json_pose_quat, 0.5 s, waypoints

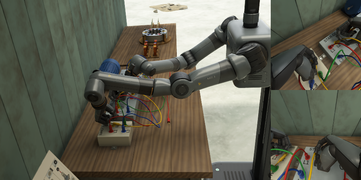R 666 120 87, -1 65 -76, 99 -12 -12, 0, tips 13 40 106, 24 51 108, 6 44 64, -13 41 57. L 650 264 87, -64 -26 -72, -77 26 59, 0, tips 13 -44 105, 24 -49 107, 6 -44 72, -13 -40 64. Base. Camera 362 1353 814, 15 -87 -47, -99 -12 -10
{"right": {"position": [0.666, 0.120, 0.087], "rotation": [0.270, -0.716, -0.605, -0.220], "gripper": 0.000, "thumb": [0.013, 0.040, 0.106], "index": [0.024, 0.051, 0.108], "middle": [0.006, 0.044, 0.064], "ring": [-0.013, 0.041, 0.057]}, "left": {"position": [0.650, 0.264, 0.087], "rotation": [0.357, 0.598, -0.708, -0.115], "gripper": 0.000, "thumb": [0.013, -0.044, 0.105], "index": [0.024, -0.049, 0.107], "middle": [0.006, -0.044, 0.072], "ring": [-0.013, -0.040, 0.064]}, "base": [0.000, 0.000, 0.000]}

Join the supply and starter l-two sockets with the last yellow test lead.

{"right": {"rotation": [0.272, -0.721, -0.602, -0.211], "gripper": 0.007, "thumb": [0.018, 0.029, 0.108], "index": [0.026, 0.064, 0.109], "middle": [0.006, 0.044, 0.074], "ring": [-0.013, 0.041, 0.067]}, "left": {"position": [0.654, 0.264, 0.085], "rotation": [0.358, 0.598, -0.708, -0.116], "thumb": [0.014, -0.040, 0.107], "index": [0.025, -0.053, 0.109], "middle": [0.006, -0.043, 0.070], "ring": [-0.013, -0.041, 0.062]}}
